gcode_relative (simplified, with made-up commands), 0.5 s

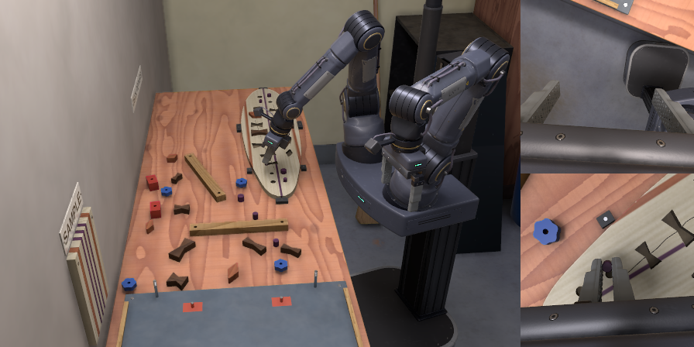R 408 -176 71, 25 -24 -94, -68 -74 0, 11. L 299 435 308, 0 0 -100, 0 -100 0, 110. Base. Camera 946 1376 1080, -26 -80 -54, -95 33 -2

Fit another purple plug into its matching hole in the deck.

T1 G91 G1 X-10.6 Y9.1 Z-15.8 A-0.1 B-0.2 C-0.8 S0.4
T2 G91 G1 X0.1 Y0.0 Z0.0
